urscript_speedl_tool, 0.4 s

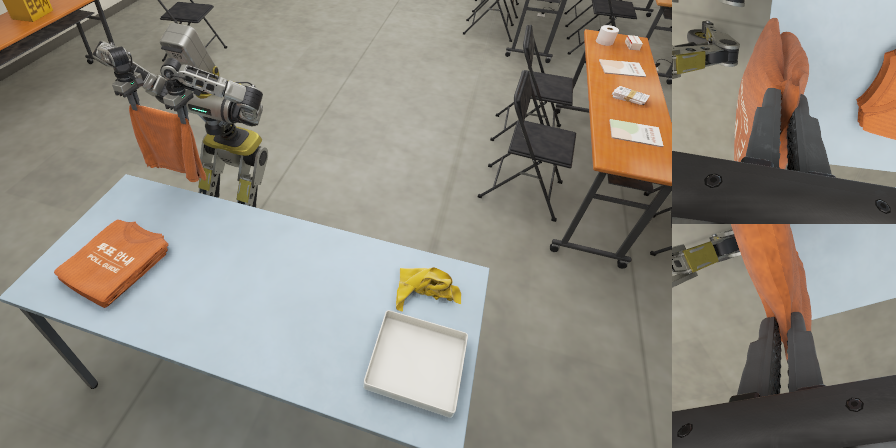R -794 1003 1608, 0 100 0, -39 0 -92, 7. L -579 1003 1515, 0 100 0, -39 0 -92, 7. Base. Camera 1430, 1 72 69, 100 -1 0

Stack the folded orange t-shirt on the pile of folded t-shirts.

speedl(in_tool([0.000, 0.000, 0.000, 0.00, 0.00, 0.00]), a=5) # right
rq_move(240) # right
speedl(in_tool([0.000, 0.000, 0.000, 0.00, 0.00, 0.00]), a=5) # left
rq_move(239) # left
set_base([0.210, 0.000, -0.002])
